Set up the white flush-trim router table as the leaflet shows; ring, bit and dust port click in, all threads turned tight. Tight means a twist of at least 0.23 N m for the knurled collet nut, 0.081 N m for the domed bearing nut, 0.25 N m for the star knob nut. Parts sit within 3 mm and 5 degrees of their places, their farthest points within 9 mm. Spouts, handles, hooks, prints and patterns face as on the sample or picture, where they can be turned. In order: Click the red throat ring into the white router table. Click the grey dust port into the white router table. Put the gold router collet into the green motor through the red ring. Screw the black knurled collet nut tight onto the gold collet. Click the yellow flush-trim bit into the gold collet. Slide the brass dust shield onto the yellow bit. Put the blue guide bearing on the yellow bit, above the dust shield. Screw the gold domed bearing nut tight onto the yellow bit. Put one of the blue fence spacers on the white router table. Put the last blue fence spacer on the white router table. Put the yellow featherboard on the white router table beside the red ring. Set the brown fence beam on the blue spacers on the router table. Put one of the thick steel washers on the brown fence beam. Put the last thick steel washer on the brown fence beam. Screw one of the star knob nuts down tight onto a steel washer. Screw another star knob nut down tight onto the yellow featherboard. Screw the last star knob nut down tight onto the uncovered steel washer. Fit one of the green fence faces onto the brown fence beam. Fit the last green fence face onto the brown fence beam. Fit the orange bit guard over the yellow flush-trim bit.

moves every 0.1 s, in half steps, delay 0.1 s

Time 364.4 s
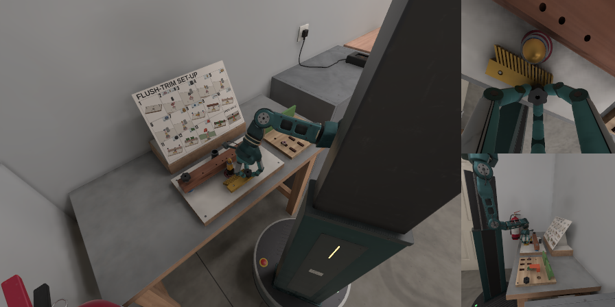C547 R507670385500600500588500548025t500479651i517510651m482510651e584611368

R497498500499550502500
hold
hold
hold
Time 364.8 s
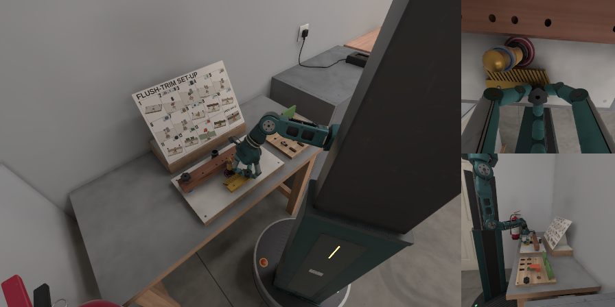C547 R507670385500600499598500522025t500479651i517510651m482510651e587611367

Rt500511495i484491491m515492492
R497498500500504500500t500499500i499500500m501500500
Ri501500500m499500500
R499500502501498498500t500499500i501501500m499501500
R500500500501468498500t500498500i501501500
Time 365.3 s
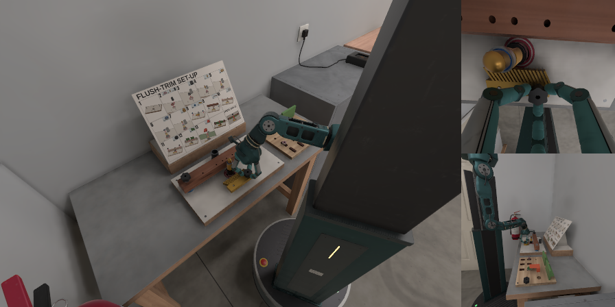C547 R507670385500600500598500521029t500477651i519511652m479512652e586611367

R500500500500438500500t500500501i496498499m504498499
R500502500500422500500t500510497i485491493m515492494
R499500502500424500500t500519492i474485485m525486486
R499500502500448500500t500523488i469482479m529483480
